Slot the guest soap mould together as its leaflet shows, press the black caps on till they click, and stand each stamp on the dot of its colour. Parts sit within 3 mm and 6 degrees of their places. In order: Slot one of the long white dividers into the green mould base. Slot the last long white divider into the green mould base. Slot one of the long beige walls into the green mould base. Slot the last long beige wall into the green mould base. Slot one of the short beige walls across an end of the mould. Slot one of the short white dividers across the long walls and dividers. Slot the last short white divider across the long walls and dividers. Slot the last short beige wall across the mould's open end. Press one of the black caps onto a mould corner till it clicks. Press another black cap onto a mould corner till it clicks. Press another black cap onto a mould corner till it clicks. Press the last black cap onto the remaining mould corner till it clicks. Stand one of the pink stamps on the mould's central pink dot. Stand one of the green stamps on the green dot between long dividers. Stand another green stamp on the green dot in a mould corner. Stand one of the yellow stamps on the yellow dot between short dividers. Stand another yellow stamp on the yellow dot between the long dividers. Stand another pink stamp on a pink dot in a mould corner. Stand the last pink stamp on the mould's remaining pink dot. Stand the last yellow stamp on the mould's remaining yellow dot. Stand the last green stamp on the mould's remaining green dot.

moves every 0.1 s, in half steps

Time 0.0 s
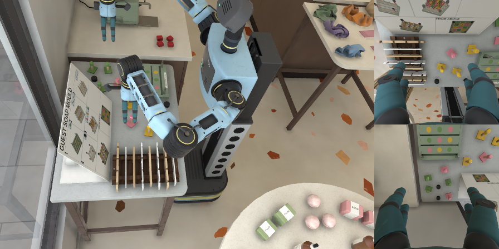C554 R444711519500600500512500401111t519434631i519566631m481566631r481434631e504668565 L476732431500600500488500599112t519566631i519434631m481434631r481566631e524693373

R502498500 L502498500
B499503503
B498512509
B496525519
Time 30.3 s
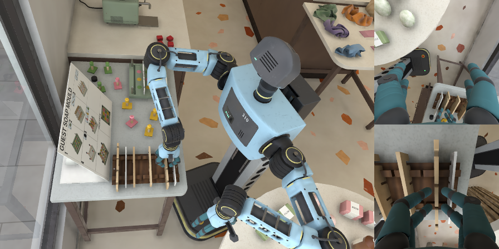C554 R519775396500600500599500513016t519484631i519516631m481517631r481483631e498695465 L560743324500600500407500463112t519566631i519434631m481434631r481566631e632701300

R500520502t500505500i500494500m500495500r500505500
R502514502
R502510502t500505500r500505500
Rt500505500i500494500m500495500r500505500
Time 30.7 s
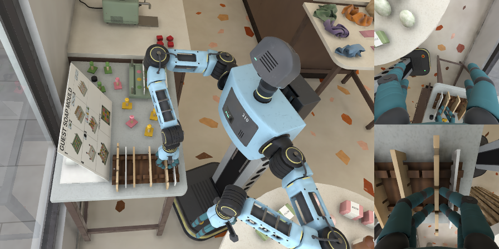C554 R519778396500600500599500513007t519488631i519512631m481513631r481488631e498696464 L560743324500600500407500463112t519566631i519434631m481434631r481566631e632701300

Rt500505500i500494500m500495500r500505500
Rt499500500i500499500m500495500r500505500
Rt500503498i500494497m500496498r500505498
Rt500508496i500486493m500489494r500512494
Rt500513494i500480490m500482491r500518490
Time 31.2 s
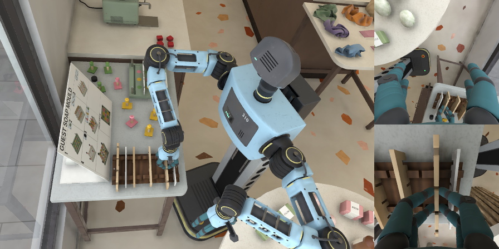C554 R519778396500600500599500513004t519490631i519510632m481510631r481490631e498696464 L560743324500600500407500463112t519566631i519434631m481434631r481566631e632701300

R501488504t500513494i500480489m500481490r500519490
R501468504m500482491
R499440508
R496412513
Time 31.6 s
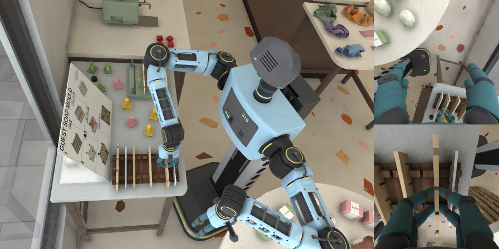C554 R519774396500600500599500513002t519491630i519509631m481510631r481491631e498694466 L560743324500600500407500463112t519566631i519434631m481434631r481566631e632701300

R487402538
R475408575
R463432609502500498500
R455458632e519486641
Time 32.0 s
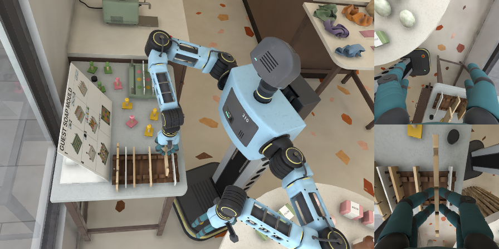C554 R516760405499600499599501513002t519491630i519509631m481510631r481491631e499688479 L560743324500600500407500463112t519566631i519434631m481434631r481566631e632701300

R453480646
R456494651504500499500
R460500653
R464500654
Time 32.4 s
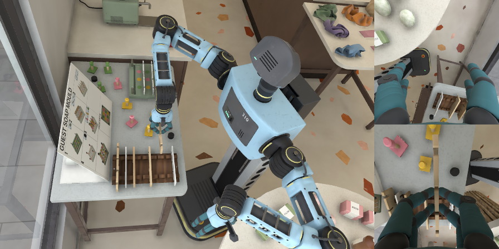C554 R508757429500600500599500513002t519491630i519509631m481510631r481491631e506690504 L560743325500600500407500463112t519566631i519434631m481434631r481566631e632700300

R470500655504500501500
R474500656506500501500
R480502657
R484502657506500499500
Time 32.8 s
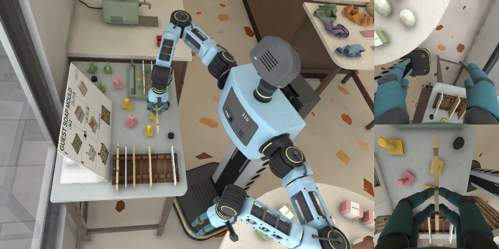C554 R503757454500600501599500513002t519491630i519509631m481510631r481491631e523699527 L560743325500600500407500463112t519566631i519434631m481434631r481566631e632700300

R490502658
R495500659e644570563
R500500658506500499500e640568546
R506502657e639554531
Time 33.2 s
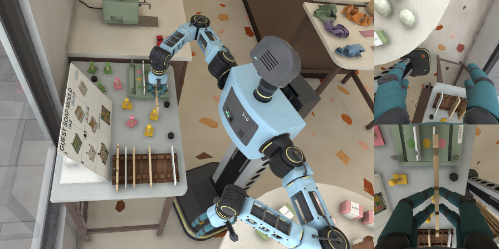C554 R501757480500600502599499513002t519491630i519509631m481510631r481491631e546710540 L560743325500600500407500463112t519566631i519434631m481434631r481566631e632700300

R510502656e632530520
R514502659e624504511
R518506657e613490503
R520516656506500499500e600476499
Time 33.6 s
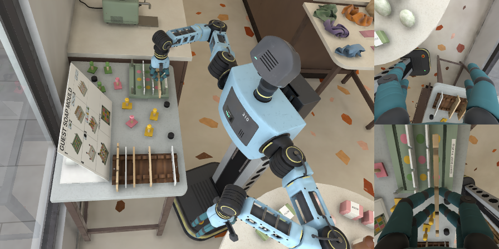C554 R503758505501600503599499513002t519491630i519509631m481510631r481491631e567713542 L560743325500600500407500463112t519566631i519434631m481434631r481566631e632700300

R519534631e582474498
R513558589e549484496
R508570548
R505564521
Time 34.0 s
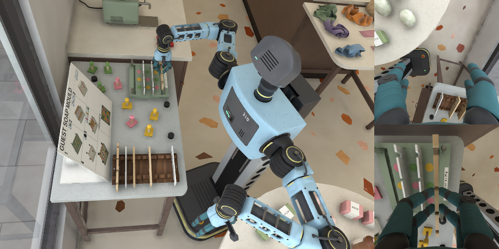C554 R505765522501600504599498513002t519491630i519509631m481510631r481491631e577711541 L560743325500600500407500463112t519566631i519434631m481434631r481566631e632700300

R503546507
R502524502
hold
hold
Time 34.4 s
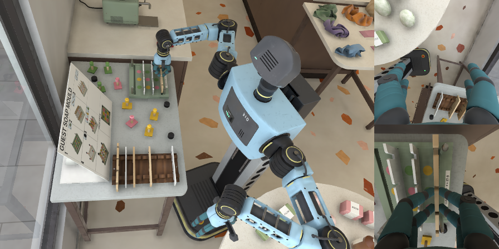C554 R505771522501600505599498513002t519491630i519509631m481510631r481491631e578710541 L560743325500600500407500463112t519566631i519434631m481434631r481566631e632700300

R502500500
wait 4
R502498498
hold
hold
hold
R502500498
R500504498500502502500
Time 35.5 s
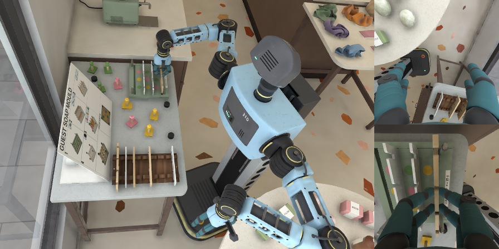C554 R505771522501600505599498513002t519491630i519509631m481510631r481491631e578710541 L560743325500600500407500463112t519566631i519434631m481434631r481566631e632700300

R500508500t500511495i499481490m499481490
R500512500
R502514500500502500500
R502512500
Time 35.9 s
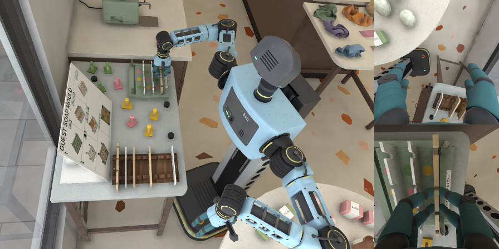C554 R505774522501600505599499512002t519491630i519509631m481510631r481491631e578710541 L560743325500600500407500463112t519566631i519434631m481434631r481566631e632700300

R504508501
R506502501
R508500501
R510500502
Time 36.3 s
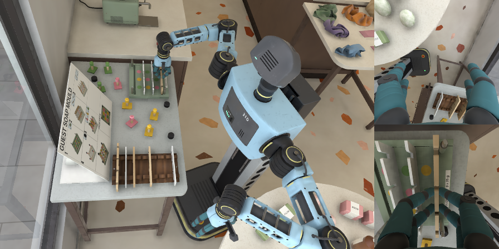C554 R506774522501600505599499511002t519491631i519509631m481509630r481491631e578710541 L560743325500600500407500463112t519566631i519434631m481434631r481566631e632700300

R510502500
R507502497
R503504492
R499504492498500500500
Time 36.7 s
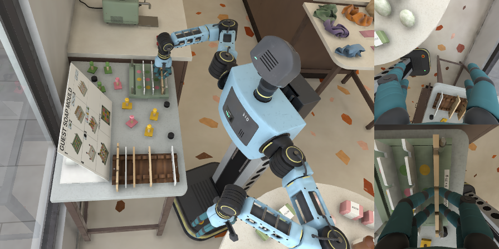C554 R506775522501600505599499511002t519491630i519509631m481509630r481491631e579710541 L560743325500600500407500463112t519566631i519434631m481434631r481566631e632700300

R499506494496500499500
R498506498494500499500
R500508498492500499500
R502508500
